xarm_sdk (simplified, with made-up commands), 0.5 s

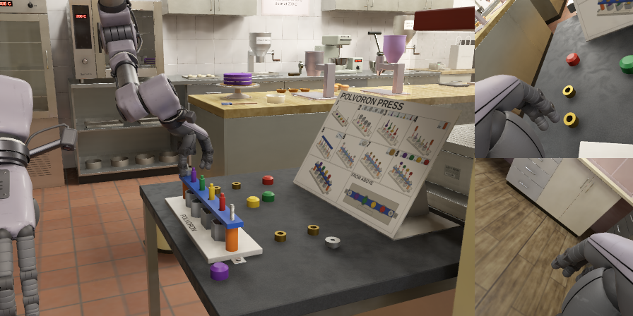R 621 59 124, 0 0 -100, 100 0 0, 96, tips 15 -12 123, 26 105 124, 5 106 125, -16 106 122, -40 102 103. L 86 419 86, 1 0 -100, 58 -81 0, 70, tips 13 -1 124, 24 -86 125, 5 -86 125, -11 -40 66, -27 -38 59. Base. Camera 1143 117 397, -90 35 -25, 36 93 0
right.set_servo_cartesian([620.7, 58.9, 124.1, 179.9, 0.0, 90.0])
right.set_gripper_position(850)
right.move_thumb(15.0, -12.0, 123.1)
right.move_index(25.9, 105.4, 124.4)
right.move_middle(5.0, 106.3, 125.3)
right.move_ring(-16.1, 106.2, 121.7)
right.move_little(-39.7, 102.0, 103.2)
left.set_servo_cartesian([86.4, 419.0, 85.5, 179.9, -0.3, 35.6])
left.set_gripper_position(622)
left.move_thumb(12.6, -0.9, 123.7)
left.move_index(24.1, -86.1, 125.2)
left.move_middle(5.0, -86.4, 125.2)
left.move_ring(-11.3, -40.1, 65.6)
left.move_little(-27.0, -37.5, 59.0)
base.move(0.0, 0.0, 0.0)

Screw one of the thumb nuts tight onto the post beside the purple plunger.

right.set_servo_cartesian([619.9, 58.8, 123.6, 180.0, 0.0, 90.0])
left.set_servo_cartesian([72.4, 413.9, 85.2, 180.1, -0.1, 35.4])
left.set_gripper_position(475)
left.move_thumb(13.3, -11.6, 124.7)
left.move_index(23.9, -86.2, 125.2)
left.move_middle(5.0, -86.1, 124.7)
left.move_ring(-11.5, -40.0, 65.2)
left.move_little(-27.3, -37.5, 59.1)
base.move(0.0, 0.1, 0.0)
